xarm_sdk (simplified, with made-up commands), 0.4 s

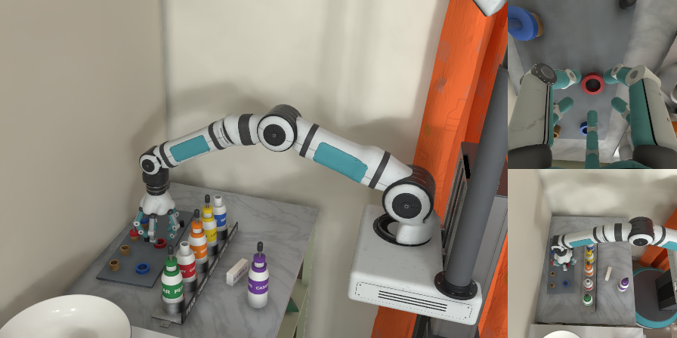R 767 -47 58, 0 0 -100, -70 72 0, 61, tips 0 -39 146, 36 -12 146, 23 31 146, -23 31 146, -37 -12 146. Base. Camera 139 1166 995, 23 -85 -46, -96 -28 4
arm.set_servo_cartesian([766.8, -47.0, 57.7, 180.0, 0.1, -136.0])
arm.set_gripper_position(330)
arm.move_thumb(0.0, -38.8, 146.1)
arm.move_index(36.3, -11.7, 146.4)
arm.move_middle(22.6, 31.2, 146.2)
arm.move_ring(-22.8, 31.2, 146.1)
arm.move_little(-36.6, -12.2, 146.2)
base.move(0.0, 0.0, 0.0)

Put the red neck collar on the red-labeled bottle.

arm.set_servo_cartesian([766.2, -46.3, 26.4, 180.1, 0.2, -136.0])
arm.set_gripper_position(265)
arm.move_thumb(0.0, -31.8, 146.1)
arm.move_index(29.0, -9.7, 146.5)
arm.move_middle(19.2, 26.1, 146.2)
arm.move_ring(-19.3, 26.1, 146.1)
arm.move_little(-29.8, -9.4, 146.2)
base.move(0.1, 0.1, 0.0)
